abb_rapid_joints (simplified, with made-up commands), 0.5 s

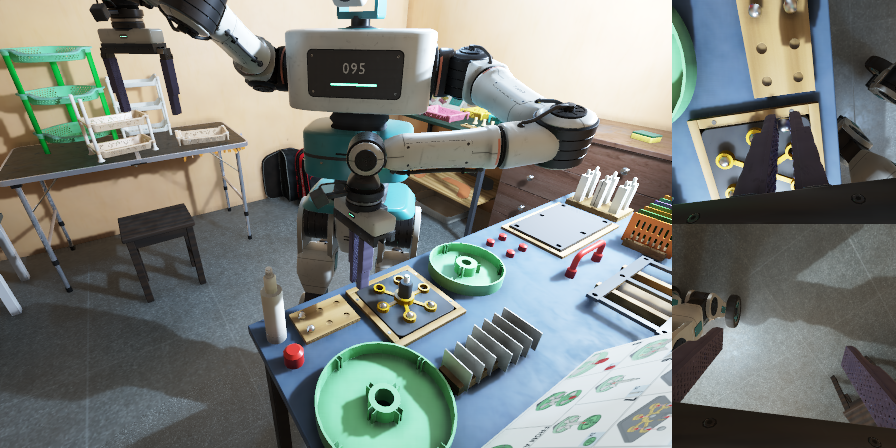R joints 113 -5 67 122 57 98 56, 183 -487 341, 0 0 -100, 0 -100 0, 128. L joints 79 26 -94 108 -103 84 37, 388 60 74, 1 -1 -100, -73 -69 0, 13. Torso joints 395. Base. Camera 927 127 517, -85 -18 -50, -21 98 0
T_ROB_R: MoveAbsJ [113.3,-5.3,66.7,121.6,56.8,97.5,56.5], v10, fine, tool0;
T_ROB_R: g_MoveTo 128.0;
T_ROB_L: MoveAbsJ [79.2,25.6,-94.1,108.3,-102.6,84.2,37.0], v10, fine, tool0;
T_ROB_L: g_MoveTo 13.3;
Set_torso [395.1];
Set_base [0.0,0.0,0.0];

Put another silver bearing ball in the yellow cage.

T_ROB_L: MoveAbsJ [80.8,46.6,-92.9,127.5,-100.9,86.1,34.8], v300, fine, tool0;
T_ROB_L: g_MoveTo 6.7;
